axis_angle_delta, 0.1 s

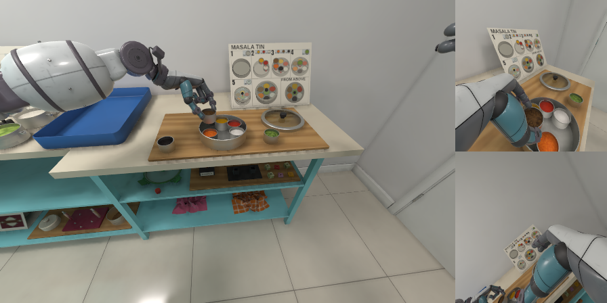R 593 -226 1213, 29 90 -32, 95 -29 5, 119, tips 21 -14 152, 30 130 154, 6 130 155. L 763 239 972, -15 -57 -81, -97 26 -1, 32, tips 22 -22 153, 22 -92 155, 9 -56 79. Camera 257 23 1244, 73 20 -65, 27 -96 0

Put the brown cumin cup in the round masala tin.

right position: 0.0 0.0 0.0
left position: 0.1 0.0 -1.1; gripper: 1.7; thumb: 0.1 -0.9 -0.1; index: 0.1 0.9 -0.1; middle: 0.0 0.0 0.0
